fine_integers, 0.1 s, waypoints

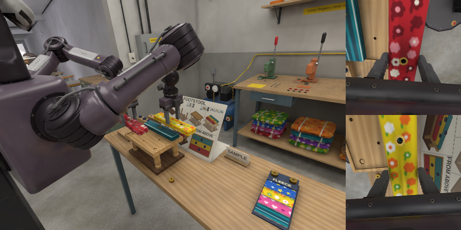R 520 -163 232, 1 5 -100, 97 -26 -1, 55. L 422 39 233, 1 5 -100, -97 26 0, 55. Base. Camera -83 -604 589, 74 54 -41, 55 -83 -10
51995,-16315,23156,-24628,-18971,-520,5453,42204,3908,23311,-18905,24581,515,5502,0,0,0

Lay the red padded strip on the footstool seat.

51986,-16321,23196,-24731,-18907,-534,4201,42365,4191,20458,-18795,24729,477,4166,-13,6,-1
